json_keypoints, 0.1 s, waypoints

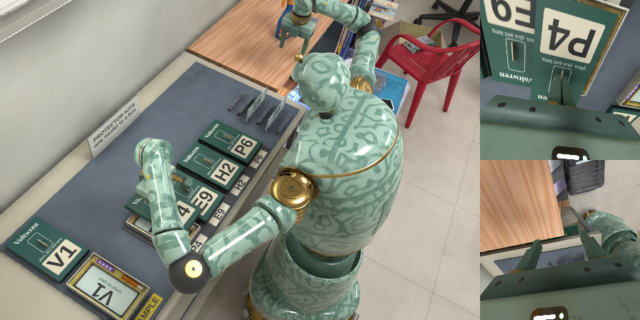R 421 -397 973, 0 0 -100, -100 -2 0, 75. L 457 369 895, 0 1 -100, -1 100 1, 1. Base. Camera 37 846 1898, 24 -58 -78, -86 -50 11
{"right": {"points": [420.7, -396.5, 1093.0, 468.6, -395.8, 973.2, 373.9, -397.7, 972.8]}, "left": {"points": [457.0, 368.0, 1015.0, 457.1, 379.4, 895.1, 457.4, 358.2, 895.0]}, "base": [0.0, 0.0, 0.000]}

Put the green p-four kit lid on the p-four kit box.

{"right": {"points": [420.8, -397.1, 1093.0, 468.7, -396.4, 973.2, 374.0, -398.3, 972.8]}, "left": {"points": [444.5, 385.1, 1011.0, 444.7, 396.0, 891.0, 445.0, 375.8, 890.9]}, "base": [-0.2, -0.6, 0.000]}
